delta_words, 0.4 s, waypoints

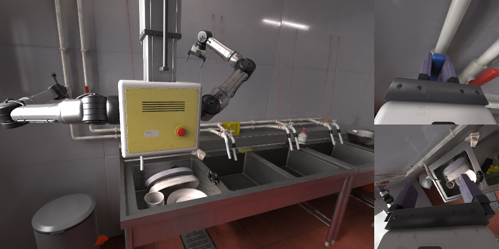R 43 -101 1286, -33 85 40, 93 36 -2, 94. L -803 108 1217, -35 0 94, 93 -12 34, 22. Base. Camera 900, 1 25 97, 100 -4 0

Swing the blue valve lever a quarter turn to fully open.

R up 1 L right 11 up 1 away 3 tipnear 4 tipleft 11 close 22 B500500500
